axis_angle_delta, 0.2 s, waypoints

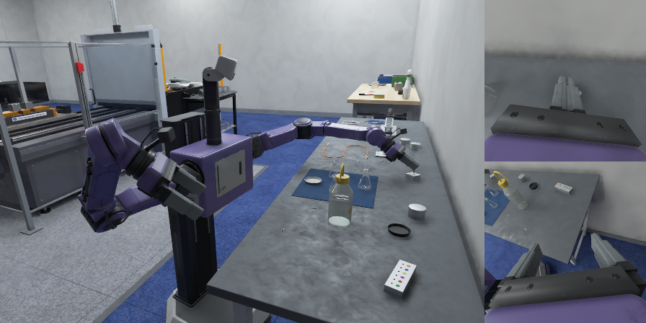R 425 -513 248, 58 49 -65, 61 -79 -4, 94. L 727 514 52, 84 -2 -54, -2 -100 0, 4. Base. Camera 861 -959 544, -54 77 -33, 82 57 -3

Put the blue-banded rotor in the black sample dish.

right position: 0.0 0.0 0.0
left position: -0.1 0.0 0.3; gripper: 0.6
base: 0.0 0.0 0.0
